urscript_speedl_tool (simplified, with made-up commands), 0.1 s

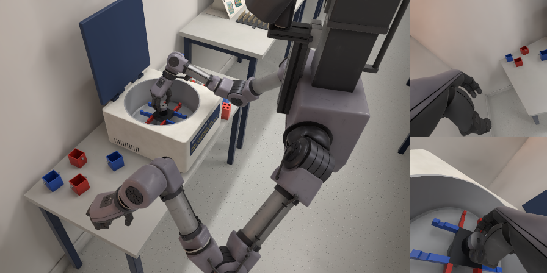R -158 1015 1193, 0 100 1, -68 1 -73, 32, tips 14 24 124, 23 70 125, 5 70 125, -11 40 63, -27 38 58. L -208 783 459, 0 100 0, 98 0 -19, 55, tips 15 -12 124, 24 -82 125, 5 -82 125, -11 -40 66, -27 -37 59. Base. Camera 1183, 3 71 70, 100 -4 0

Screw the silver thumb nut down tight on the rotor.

right: speedl(in_tool([0.000, 0.000, 0.000, -0.02, 0.02, 2.08]), a=5)
right: rq_move(211)
right: set_thumb([0.000, 0.000, 0.000])
right: set_index([0.000, 0.000, 0.000])
right: set_middle([0.000, 0.000, 0.000])
right: set_ring([0.000, 0.000, -0.009])
right: set_little([0.000, 0.000, 0.000])
left: speedl(in_tool([0.000, 0.000, 0.000, 0.00, 0.00, 0.00]), a=5)
left: rq_move(109)
left: set_thumb([0.000, 0.000, 0.000])
left: set_index([0.000, 0.000, 0.000])
left: set_middle([0.000, 0.000, 0.000])
left: set_ring([0.000, 0.000, 0.000])
left: set_little([0.000, 0.000, 0.000])
set_base([0.000, 0.000, 0.00])
